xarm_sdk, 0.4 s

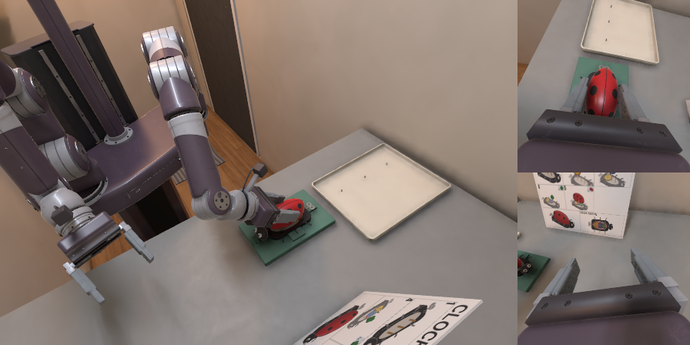R 381 -263 174, 87 -4 -50, 0 -100 9, 94. L 500 93 76, 28 71 -64, 93 -37 1, 54. Base. Camera 790 -276 663, -51 51 -69, 79 61 -13
right.set_servo_cartesian([381.1, -262.9, 174.2, 169.7, -59.8, 9.0])
right.set_gripper_position(850)
left.set_servo_cartesian([499.6, 92.6, 76.3, 179.6, -50.0, 68.8])
left.set_gripper_position(492)
base.move(0.0, 0.0, 0.0)

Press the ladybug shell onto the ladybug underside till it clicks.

right.set_servo_cartesian([381.0, -262.9, 174.2, 169.6, -59.8, 9.1])
left.set_servo_cartesian([500.0, 92.7, 57.9, 179.5, -50.1, 68.7])
left.set_gripper_position(396)
base.move(0.0, -0.2, 0.0)
